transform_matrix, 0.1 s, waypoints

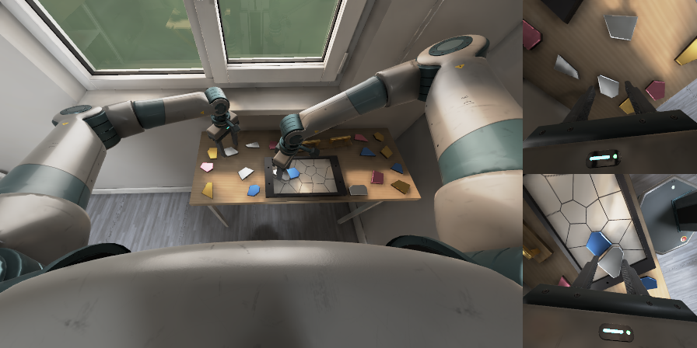R 473 -103 48, 0 1 -100, -81 58 0, 54. L 604 134 44, 0 0 -100, -78 62 0, 72. Base. Camera 121 -1 699, 47 -1 -88, -2 -100 0
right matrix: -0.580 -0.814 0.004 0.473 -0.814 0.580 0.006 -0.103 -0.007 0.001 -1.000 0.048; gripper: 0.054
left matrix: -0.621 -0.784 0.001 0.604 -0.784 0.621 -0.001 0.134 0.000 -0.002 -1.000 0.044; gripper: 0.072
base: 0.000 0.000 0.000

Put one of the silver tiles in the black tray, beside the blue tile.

right matrix: -0.580 -0.814 0.004 0.473 -0.814 0.580 0.005 -0.102 -0.006 0.000 -1.000 0.036; gripper: 0.044
left matrix: -0.623 -0.782 0.004 0.606 -0.782 0.623 -0.001 0.133 -0.002 -0.004 -1.000 0.019
